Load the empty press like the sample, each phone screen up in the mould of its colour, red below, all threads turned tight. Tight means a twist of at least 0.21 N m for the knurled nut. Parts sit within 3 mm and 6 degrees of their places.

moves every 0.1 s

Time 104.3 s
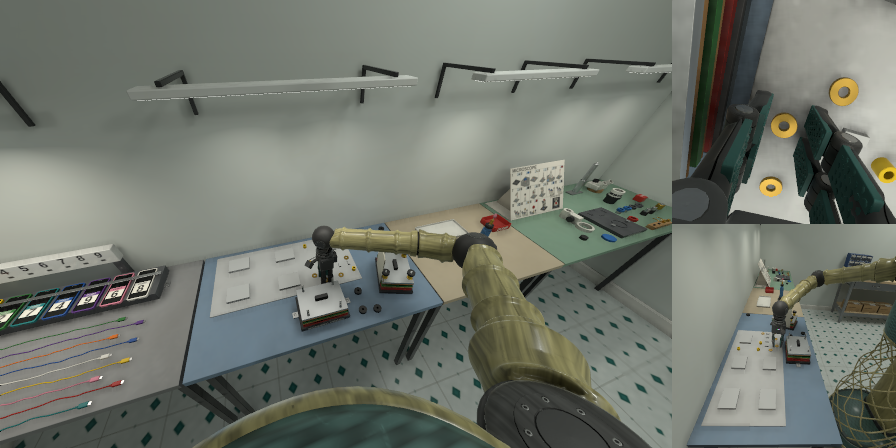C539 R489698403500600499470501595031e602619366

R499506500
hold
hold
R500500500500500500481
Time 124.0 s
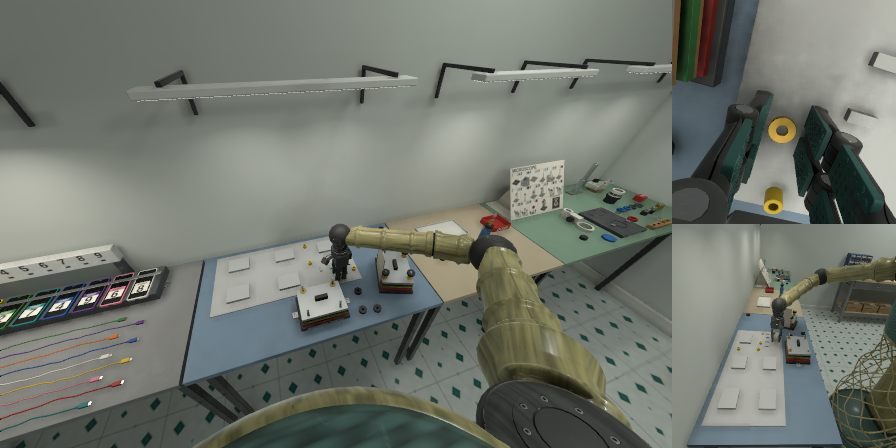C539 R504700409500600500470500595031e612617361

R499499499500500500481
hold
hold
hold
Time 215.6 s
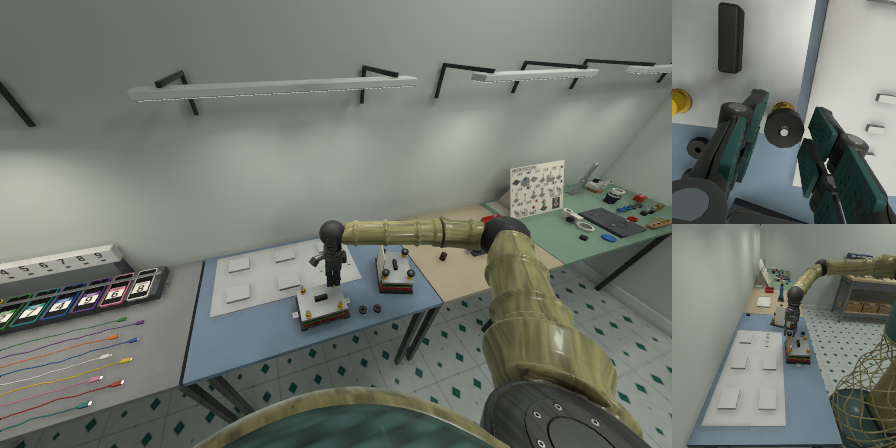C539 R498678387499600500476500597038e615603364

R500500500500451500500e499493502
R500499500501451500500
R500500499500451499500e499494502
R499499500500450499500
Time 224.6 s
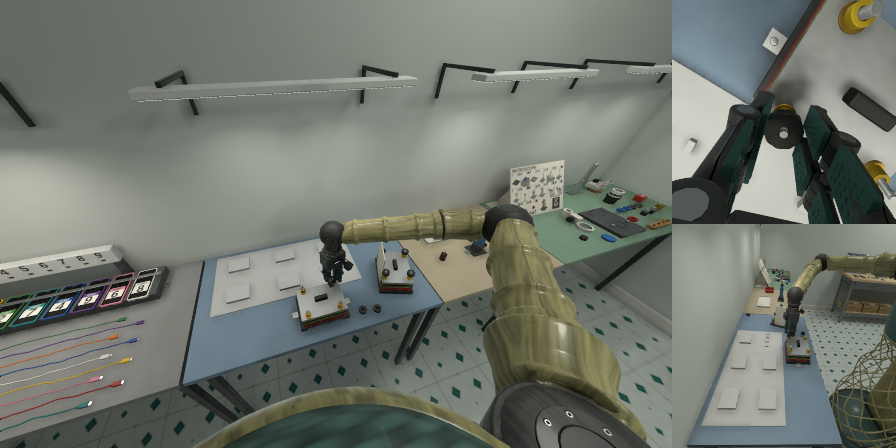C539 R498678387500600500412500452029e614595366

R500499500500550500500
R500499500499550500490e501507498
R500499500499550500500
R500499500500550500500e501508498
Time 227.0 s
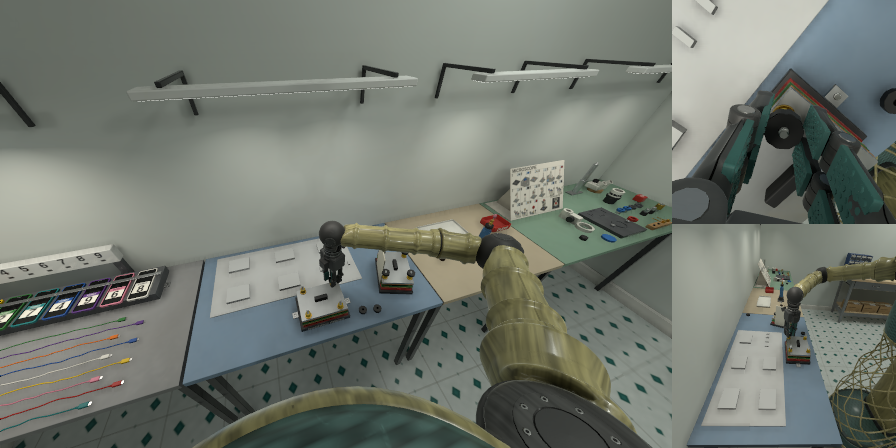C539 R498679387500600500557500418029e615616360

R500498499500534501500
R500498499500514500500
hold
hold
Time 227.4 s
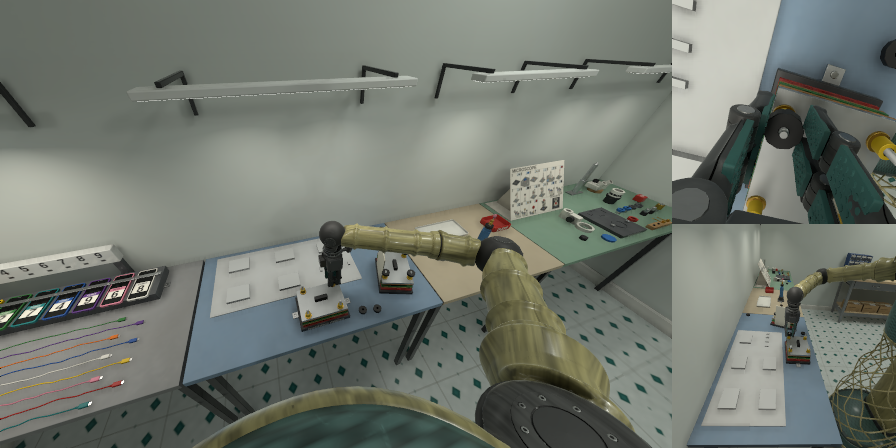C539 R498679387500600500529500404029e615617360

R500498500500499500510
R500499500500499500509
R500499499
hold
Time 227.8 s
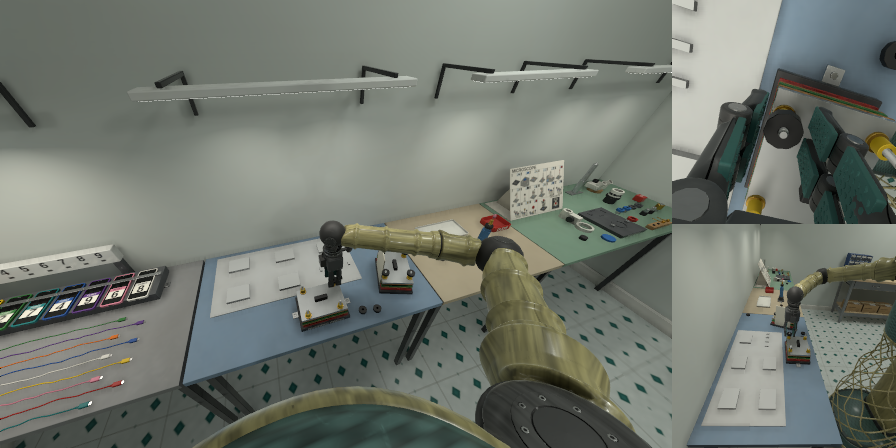C539 R498679387500600500530500405038e615617360

R500500500500499500500
R500500500500483500500
R499500499500462500500e500494502
R499499500501451500500
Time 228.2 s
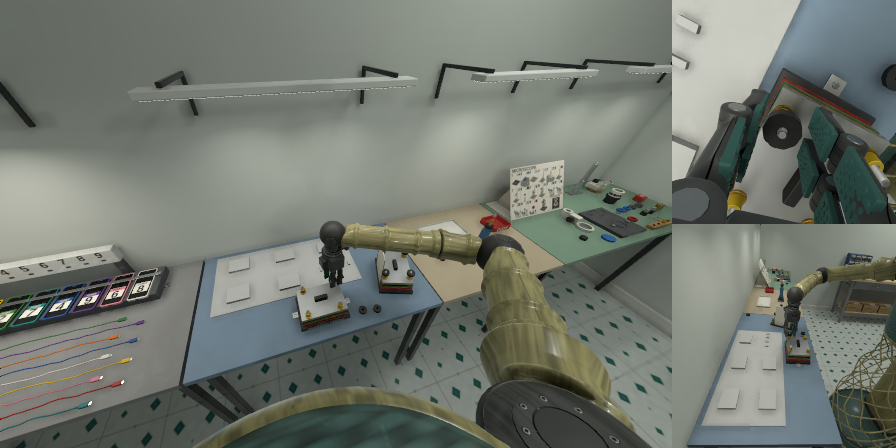C539 R498679387500600500556500417038e615616360

R499500500501450500500e500492503
R500500500500449500500
R500500499500449500500e499491503
R500499500500449500500
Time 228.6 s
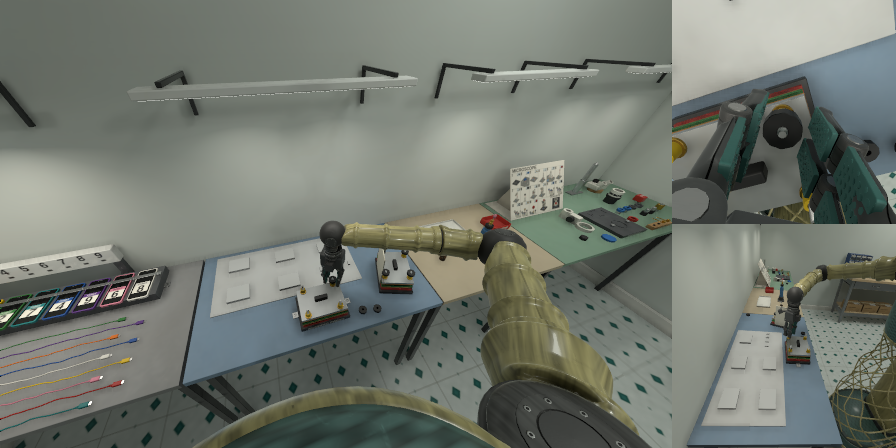C539 R498679387499600500598501480038e616612361

R500499499500449500500e500493502
R499499500501449500500
R499500500501450500500e498493503
R500499500500450500500
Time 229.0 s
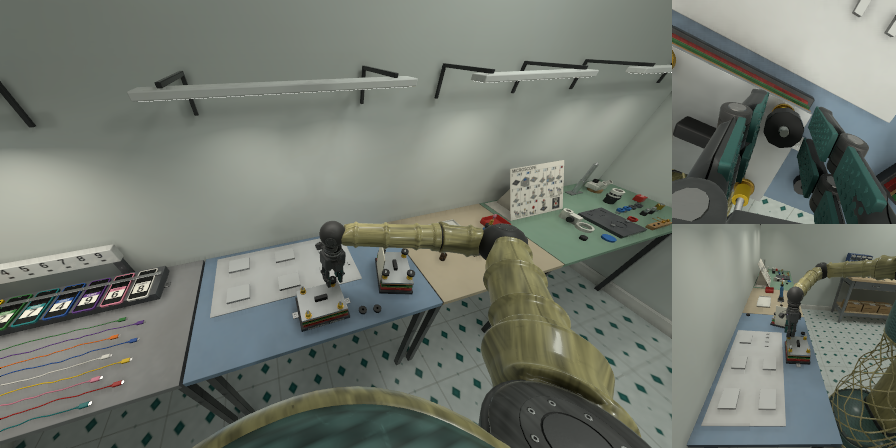C539 R498679387499600500584500554038e615608363

R500500499500449499500e500494502
R500499500501450500500
R500500499500450500500
R500499500500459500484e499494502
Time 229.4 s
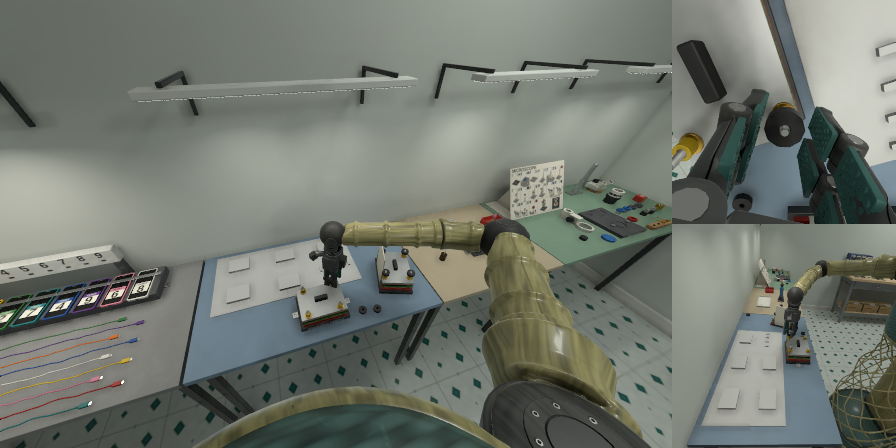C539 R498679387499600500522500598038e615604364

R499499500500496500500
R500500500500534500500
R500500500500549500500e501509497
R500500500499551500500
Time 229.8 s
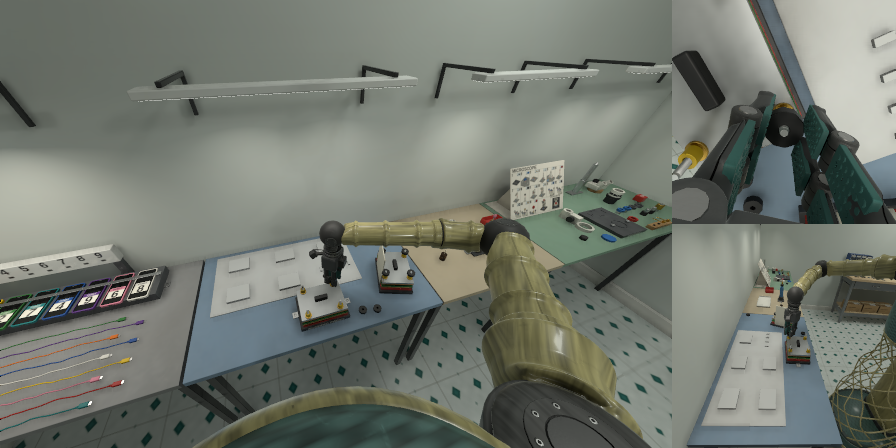C539 R498679387500600500549500587027e615606363

R500500500499551500492
R500500500500551500500e501509497
R500500500500551500500
R500500500500551500500e501510497
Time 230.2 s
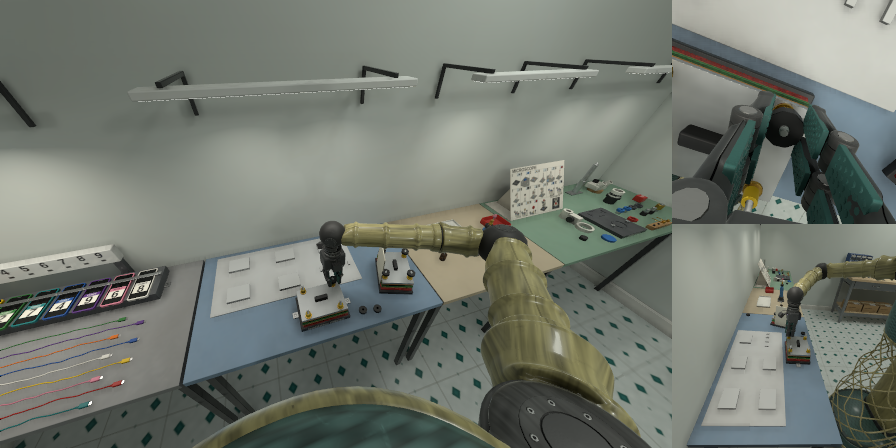C539 R498679387500600500596500528027e615609362

R500500500500551500500
R500500500500551500500e500509497
R501500500500551501500
R501500500500551501500e501509496
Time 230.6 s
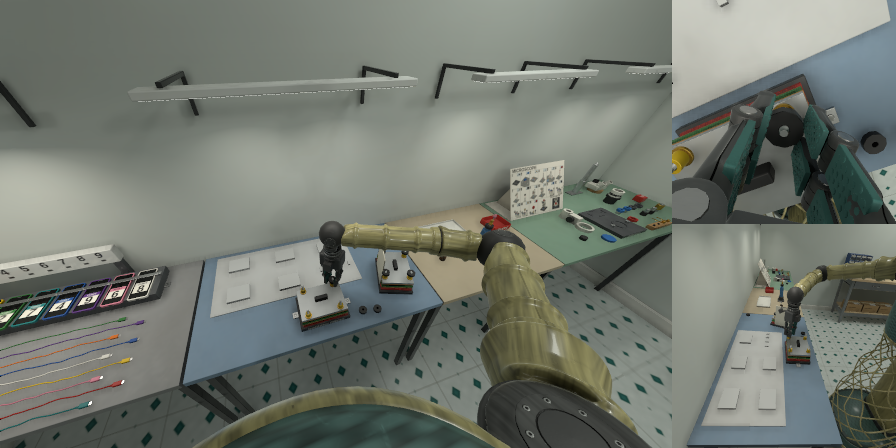C539 R498679387500600500588500452027e616613361

R501500500500550500500
R501500500500551500500e500511496
R501500500500541500500
R501500500500520500500
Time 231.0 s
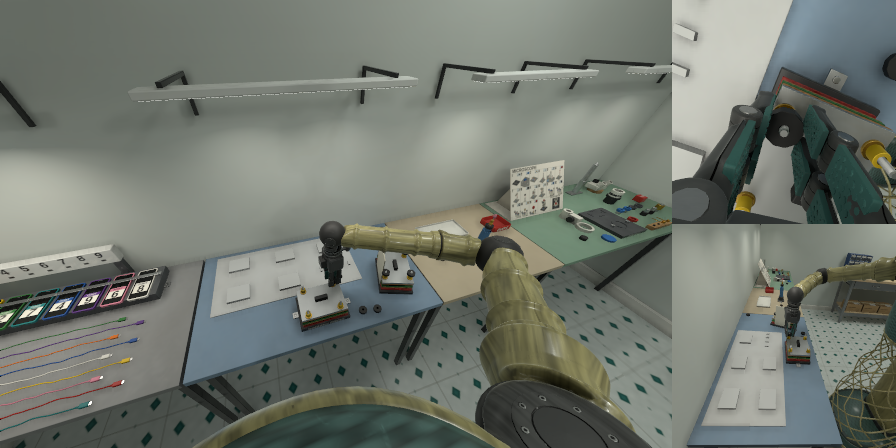C539 R498679387500600500535500406027e615617360

hold
hold
R500500500500500500500
hold
hold
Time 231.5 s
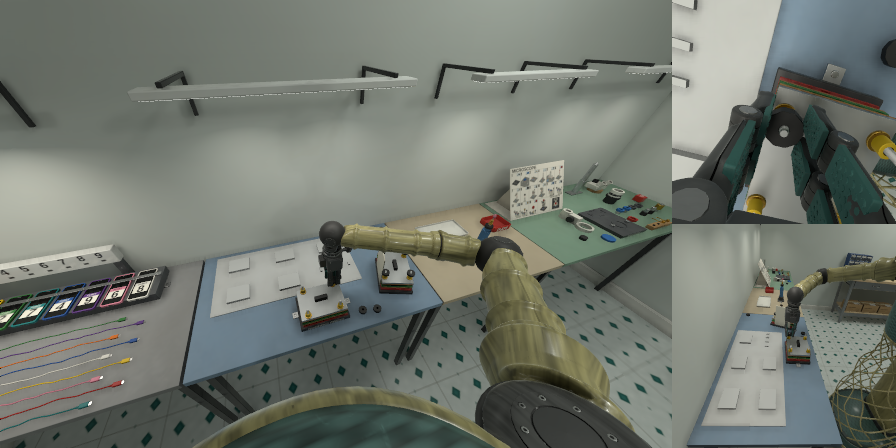C539 R498679387499600500529500404027e615617360

hold
R500500500500500500500
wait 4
R500500500500500500513
hold
hold
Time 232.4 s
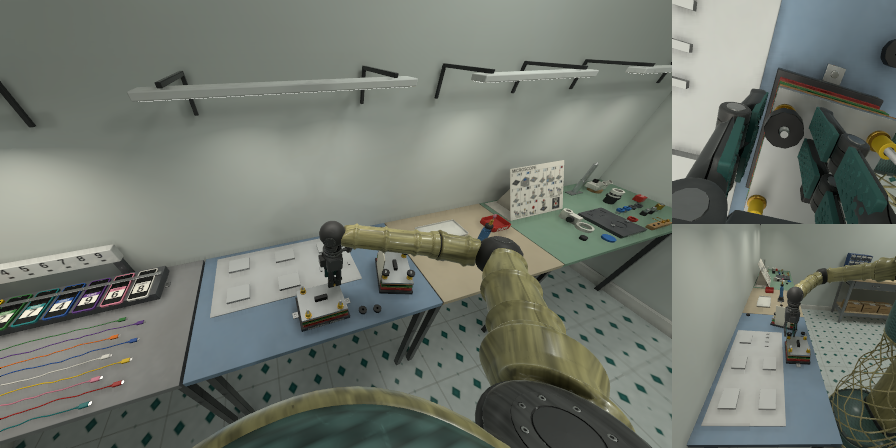C539 R498679387499600500529500404040e615617360

hold
R500495499500498500500
R502486499500496500500
R505483498500489500503
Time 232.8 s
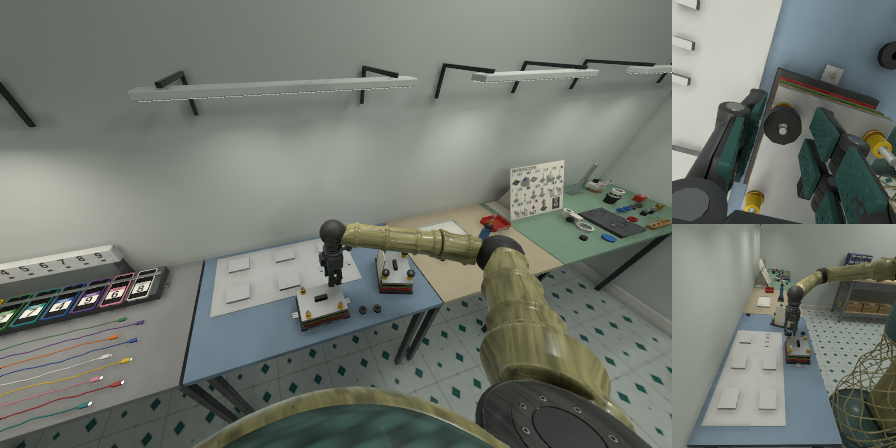C539 R498676387499600500532500405040e616616360

R510486495500479500500
R515491493500469500500e515490494
R518495493500463500500e517491492
R519498492500461500500e518490491
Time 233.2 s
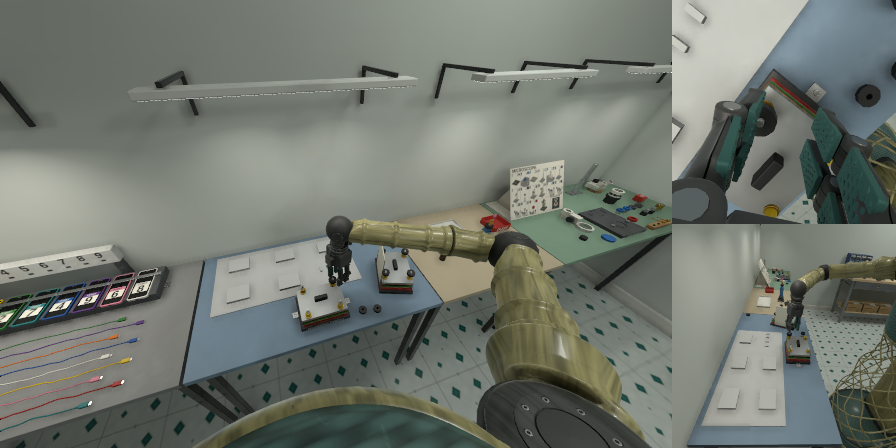C539 R504672385499600500569500428043e622611358

R519500491500459500500e519489490
R519502491500459499500e517491490
R518504491500460499500e517492490
R519506492500459500500e517492489
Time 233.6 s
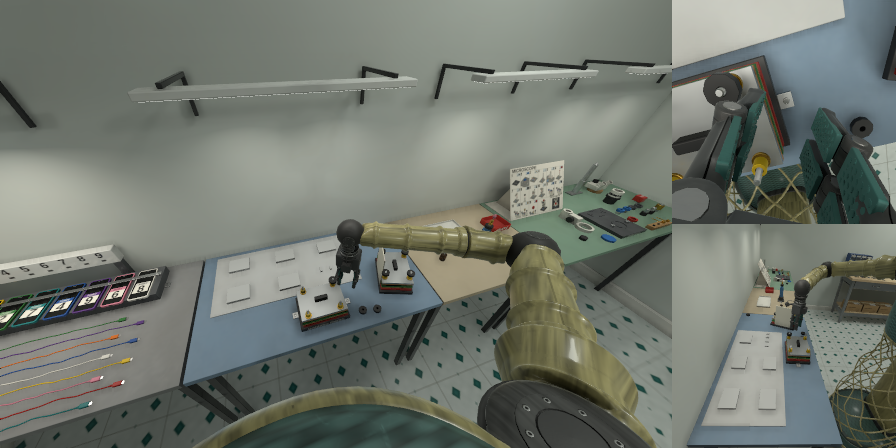C539 R513673381500600500598500482043e630607353

R519509492500459500500e518493488
R519510492500460500500e516494488
R519512492500460500500e515495488
R518514492500459500500e515495488
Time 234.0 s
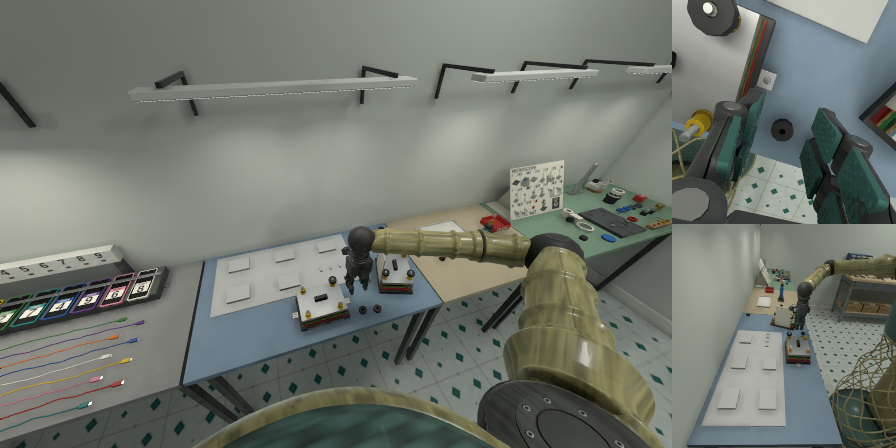C539 R521677377499600500590501543043e638604348

R519514492500459500500e514495488
R519514491500459499500e514495488
R519514491500459500500e513494488
R519514492500460500500e514495487
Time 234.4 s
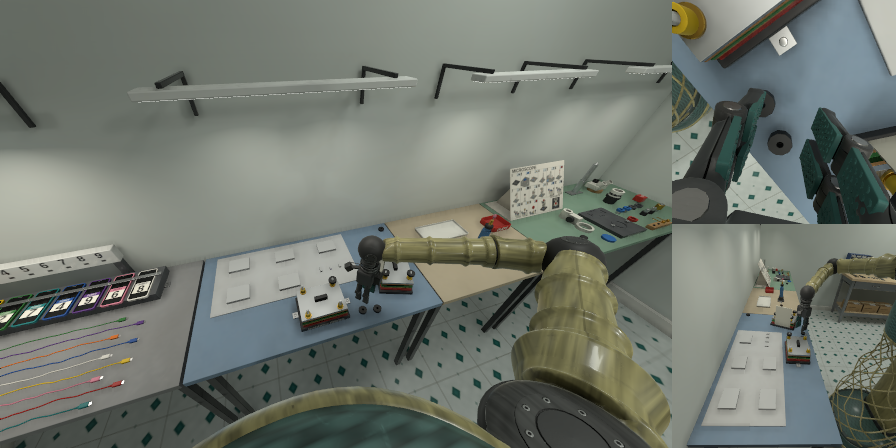C539 R530684374500600499547501588043e644602342

R519514492500460500500e513496487
R518514492500460500500e512495488
R517513492500462500500e511495489
R515511493500469500500e509497490
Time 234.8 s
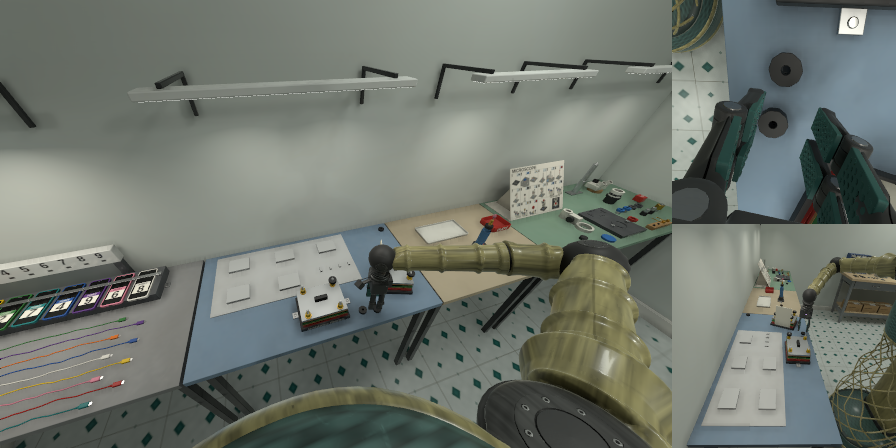C539 R538690370500600499489501599043e649600337

R511507495500477500500
R506504497500485500500
hold
hold
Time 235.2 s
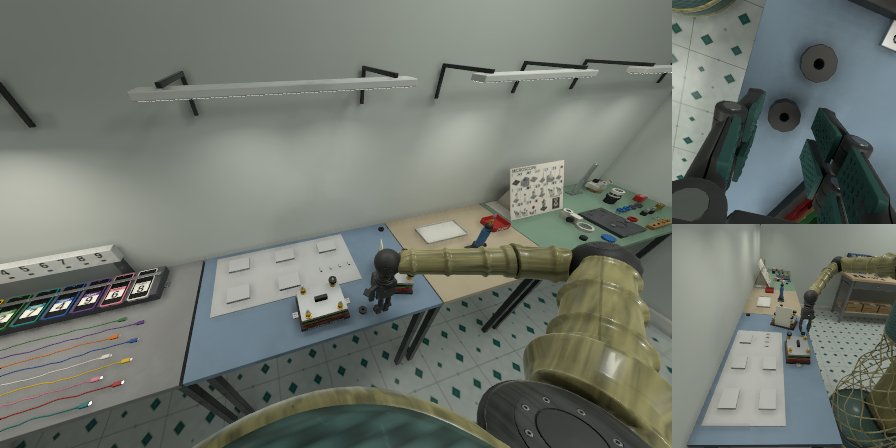C539 R542693369500600499465501594043e651599335

hold
R500505500
R500511500
R500513500
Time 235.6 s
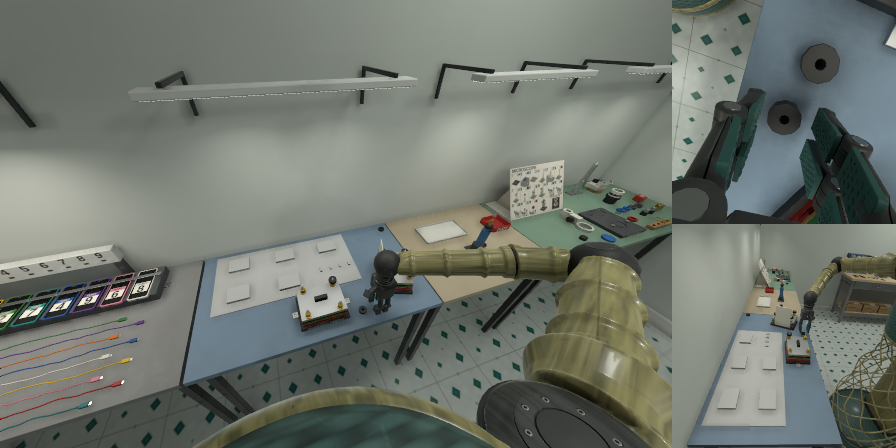C539 R542695369500600499466501594043e651599335

R500512500
R499510500501500500500
R499508500
R499505499
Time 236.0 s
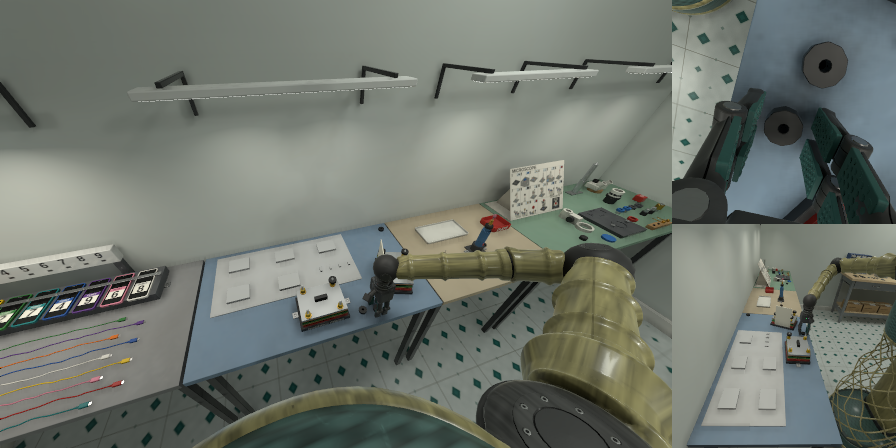C539 R542700369500600500466500594043e650601336

hold
hold
R500500500500500500477
hold
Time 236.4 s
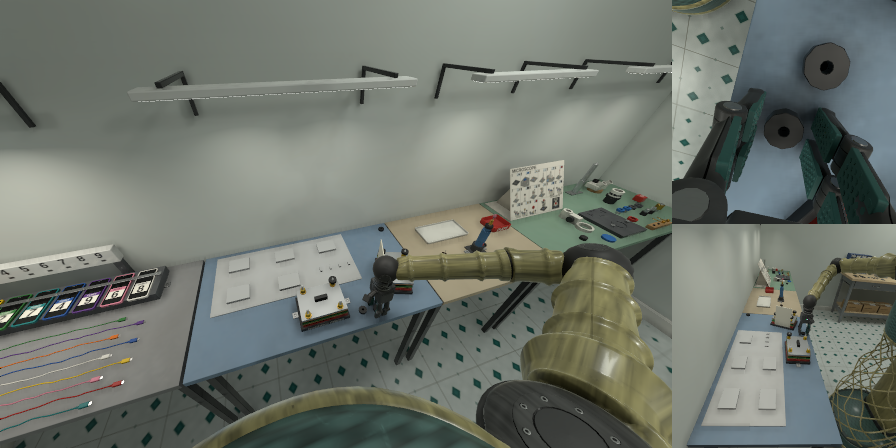C539 R542700369500600500466500594039e650601336

hold
hold
hold
hold
R498490499500499500490
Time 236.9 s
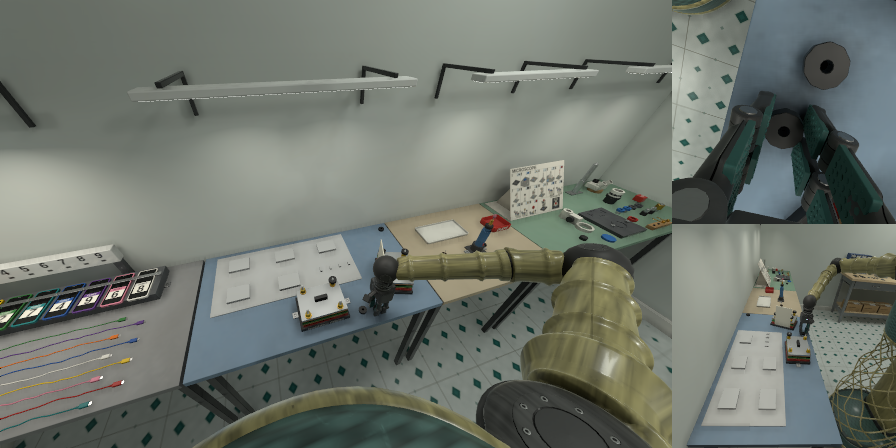C539 R542700369500600500466500594027e650601336

R496481499500496500500
R488474497500486499500e497496505
R479470495500476499500e491498511
R470465493500467500500e485496517
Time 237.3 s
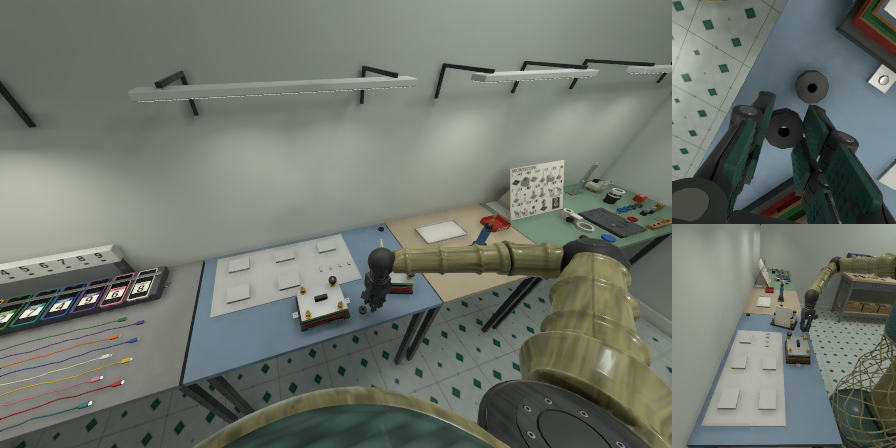C539 R535688367500600500442500581027e648599338

R464462492499461500500e480494523
R461462491499457499500e475496527
R459464491500455499500
R456474490500450500500
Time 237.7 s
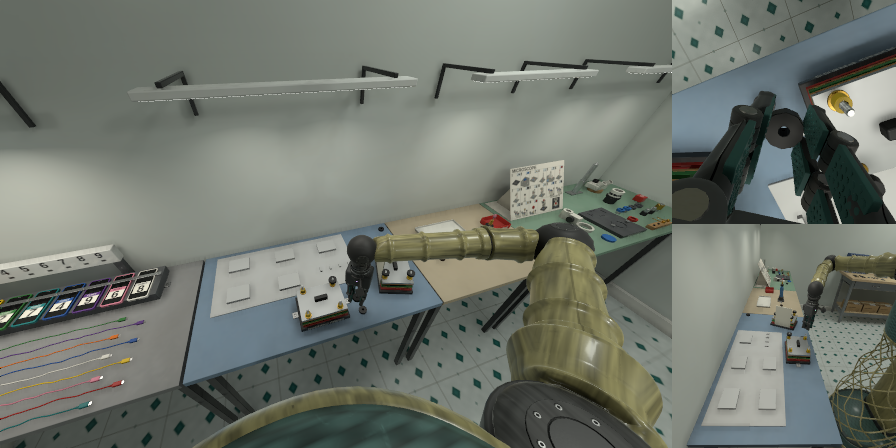C539 R518672363501600500404500527027e638597349

R453486489500446500500e459499533
R450495489499444500500e454505533
R450500489499444500500e452504531
R451502489500445500500e451501529
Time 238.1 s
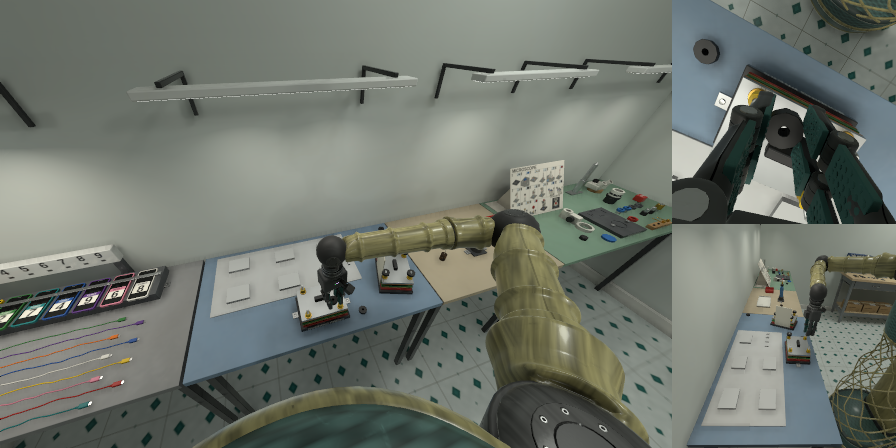C539 R496670358501600499417500444027e618597364

R454501490501448501500e454501524
R460501490500454501500e459501519
R468501492500462500500e465499515
R476501495500472500500
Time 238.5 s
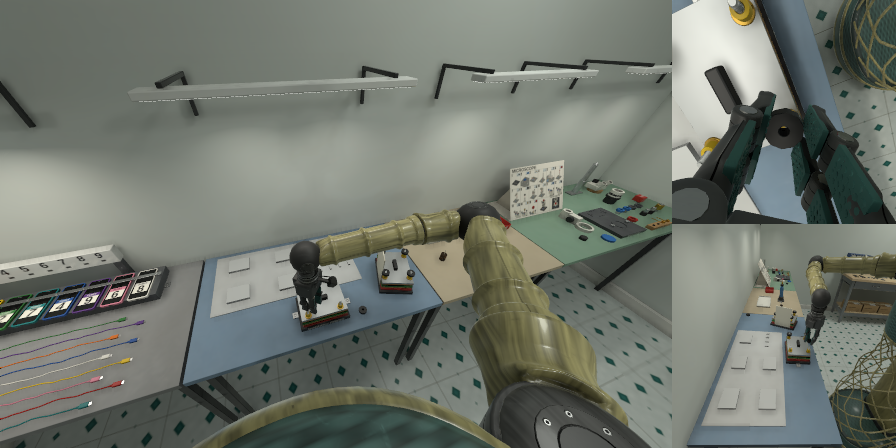C539 R480671355501600500468500405027e599597373

R484500496500482501500
R492500498500491501500
R498500499500497500500
hold
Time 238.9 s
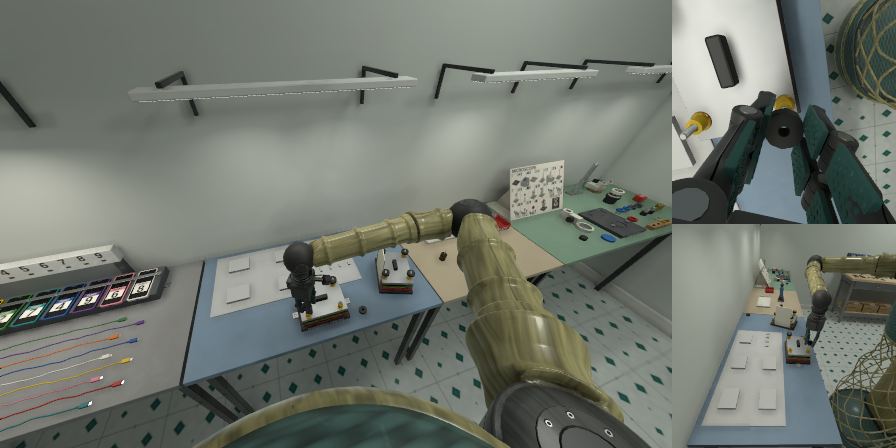C539 R477671354501600500480500402027e594596375

hold
R500504500
R499509500499500501500
R499512499
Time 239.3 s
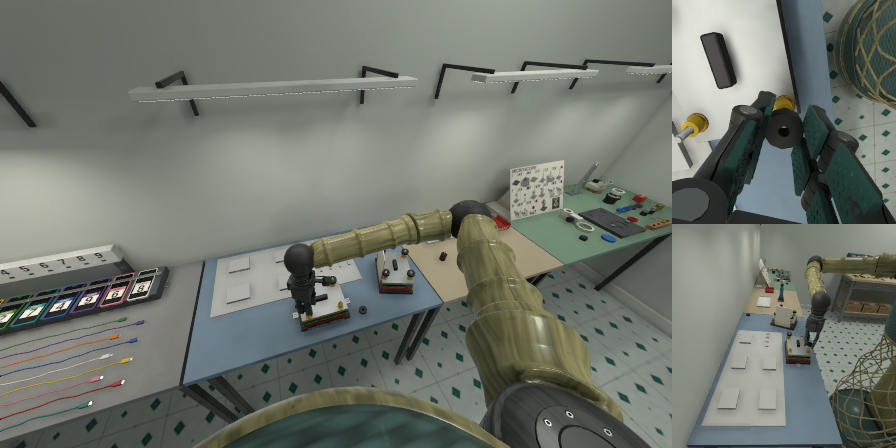C539 R476673354500600499480499402027e594597375

R500513499e501510498
R500513499
R500516500
R501516500
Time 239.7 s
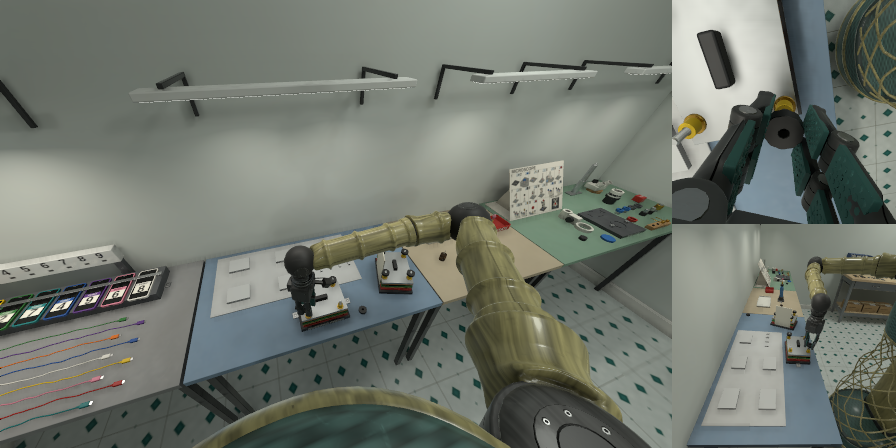C539 R476675355500600500480500402027e594599375

hold
hold
hold
R500507500500522500500e501509498
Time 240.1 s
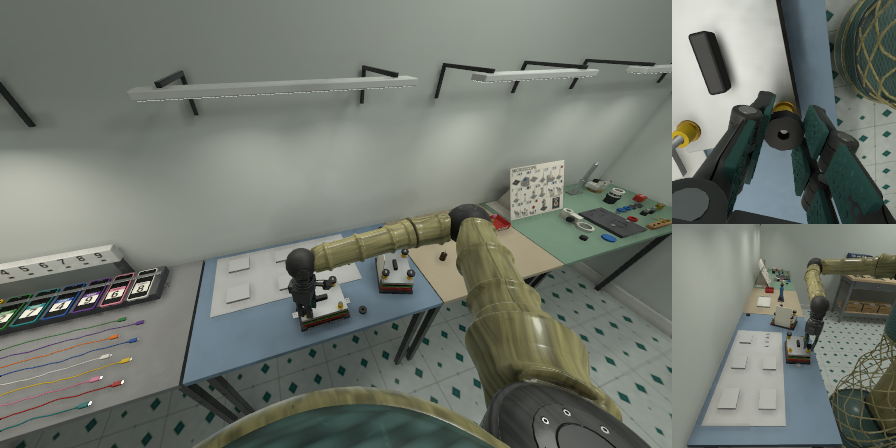C539 R477677354500600499476499403027e594600374

R499502500500544500500e502514496
R499502500500552500500
R499501500499552500500e501513496
R499501499499552499500
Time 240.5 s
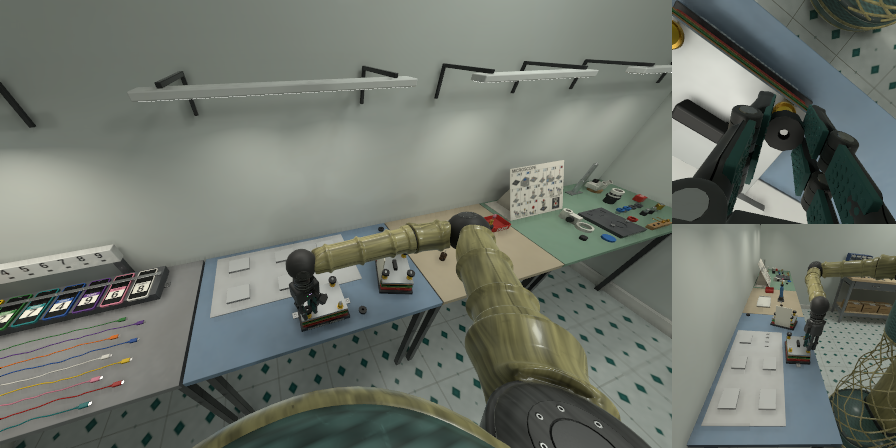C539 R477678354500600499415499448027e595606373

R499500500500553500500e501514496
R499500500500553500500
R499500500499553500500e502515495
R499500500499552500500e502517494
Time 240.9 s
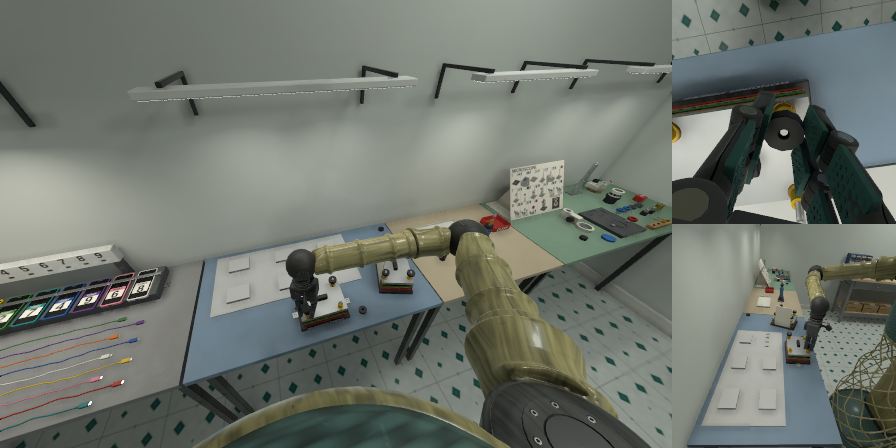C539 R477678354500600499403500525027e596611371

R499500500500552500500
R499500499500552500500e501514495
R499500500499553500500e501518493
R499499500499552500500
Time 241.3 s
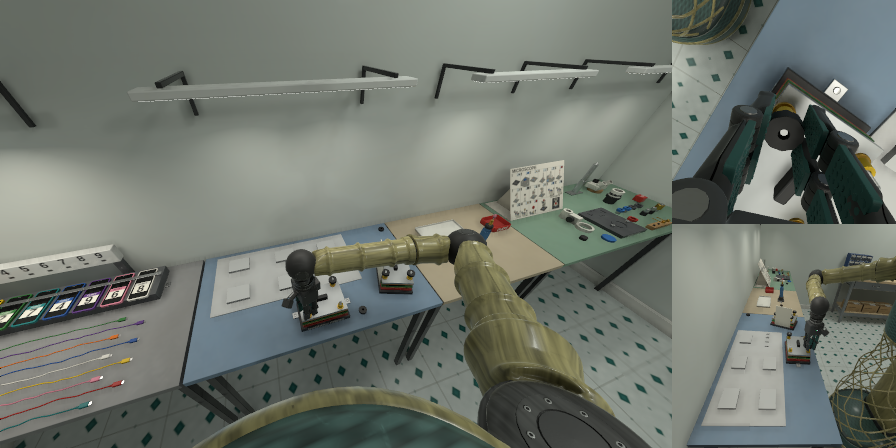C539 R477678354500600499451501587027e596618368

R499499500500552500504e501515494
R499499500500552500500
R499500500500552501500e501518492
R499500500500552501500
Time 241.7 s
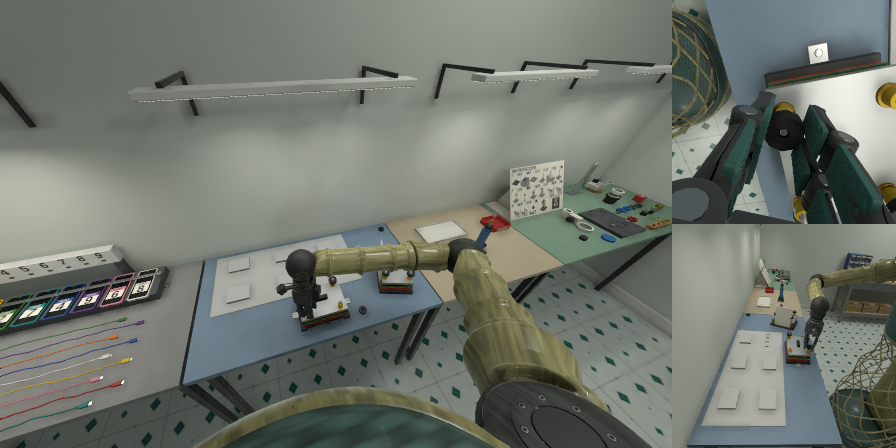C539 R477678354500600499528501596027e597625366

R499500500500552500500e500517493
R499499500500552500500
R499500500500552500500e499518491
R499500500500552500500
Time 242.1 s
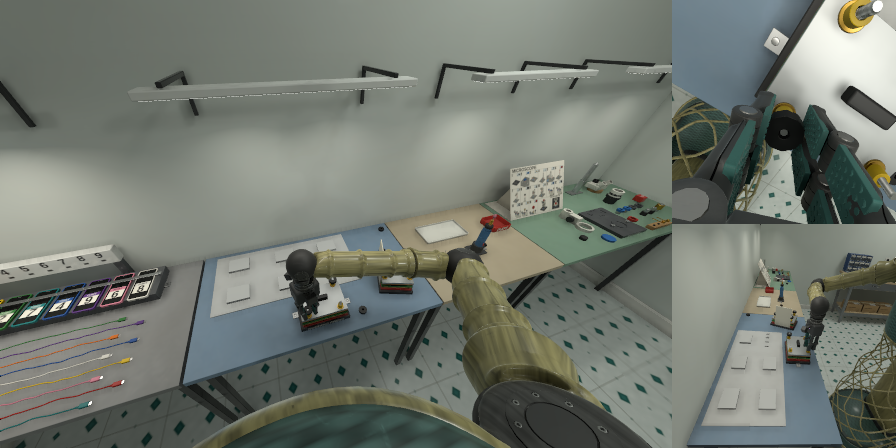C539 R477678354500600499588501547027e597632362

R499500500500552500500e498519491
R499500500500551500500
R500500501500552500500e497520489
R500499501500552499500
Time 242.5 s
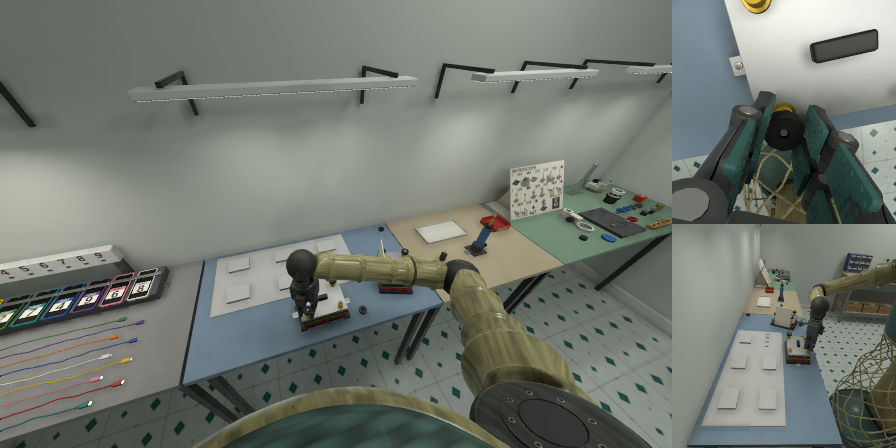C539 R477678354499600499595500470027e596640358

R500499501500552499500e495521489
R500500501500551500500
R500501501500536500500
R500500500500515500500
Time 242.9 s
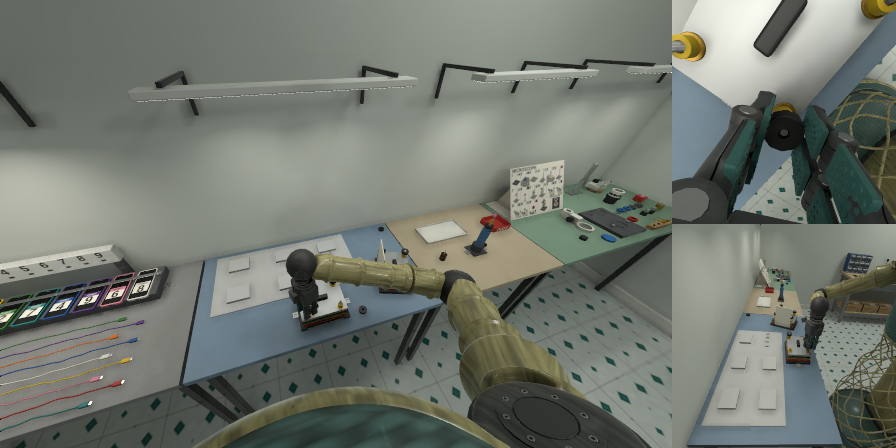C539 R476678354499600499560500420027e594648354

hold
hold
R500500500500499499511
hold
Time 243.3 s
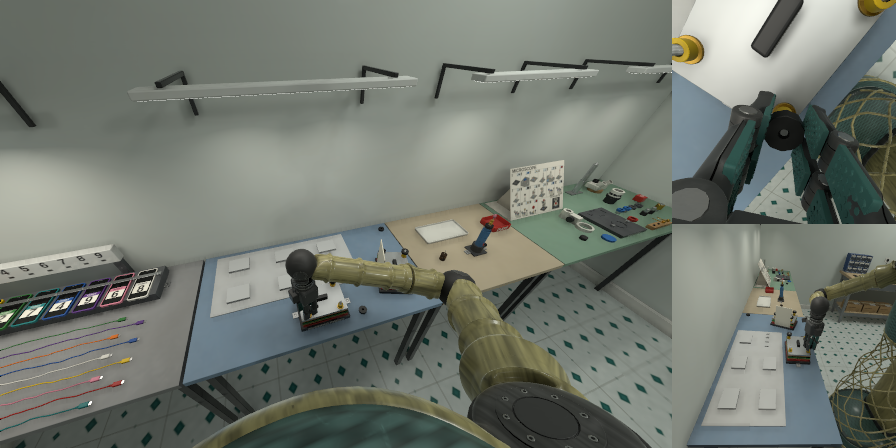C539 R476678354500600499560499420032e594648354

R500501500500500500500e502495502
R500501500e502494503
Re501496502
R499500500500488500500e502487508
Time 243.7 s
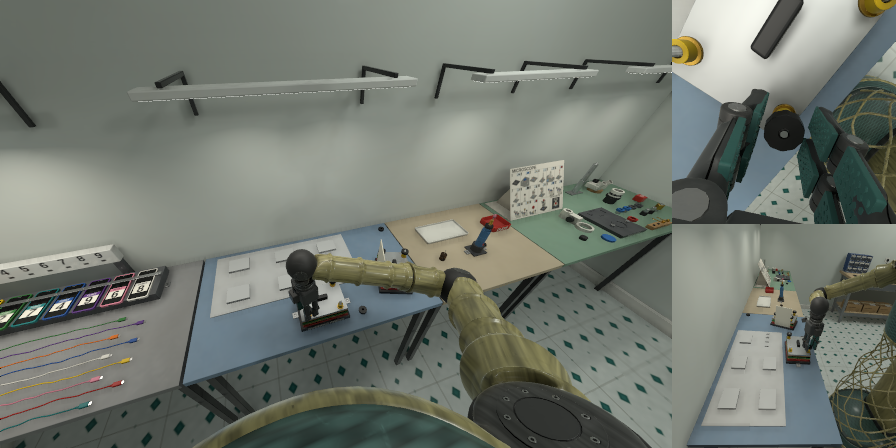C539 R476679354500600499562500421038e595646355

R499500500500473500500
R500499500500464500500
R500499500500458500500e503483509
R500499500500452501500
